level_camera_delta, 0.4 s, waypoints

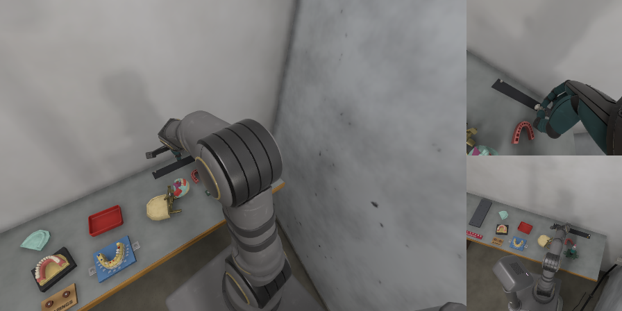R -190 538 491, 0 100 0, -29 0 96, 0, tips 15 29 91, 16 47 92, 6 37 56. Base. Head -39 48. Camera 688, 0 74 68, 100 0 0

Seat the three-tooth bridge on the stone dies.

R441467377500433500501t501504498i500496498m500500500 B500500500
